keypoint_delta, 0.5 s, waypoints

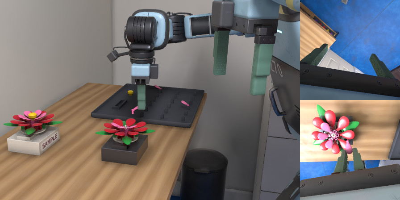R -17 332 991, 1 100 -1, 6 0 100, 16. L 139 140 561, -1 100 0, 27 0 -96, 110. Base. Camera 470, 1 31 95, 100 -2 0

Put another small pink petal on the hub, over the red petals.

R495505472511499508490499496 L500500501
